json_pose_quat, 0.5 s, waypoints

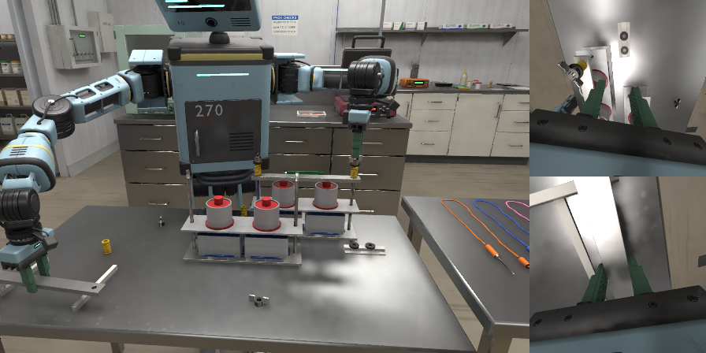R 507 -506 49, -1 0 -100, 93 -38 -1, 32. L 432 339 308, 0 0 -100, 84 -54 0, 38. Base. Camera 1306 -106 587, -92 19 -35, 20 98 0
{"right": {"position": [0.507, -0.506, 0.049], "rotation": [0.001, -0.830, -0.557, 0.005], "gripper": 0.032}, "left": {"position": [0.432, 0.339, 0.308], "rotation": [0.002, -0.877, -0.481, 0.000], "gripper": 0.038}, "base": [0.000, 0.000, 0.000]}

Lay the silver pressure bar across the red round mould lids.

{"right": {"position": [0.497, -0.440, 0.154], "rotation": [0.004, -0.826, -0.563, 0.005], "gripper": 0.019}, "left": {"position": [0.431, 0.340, 0.307]}}
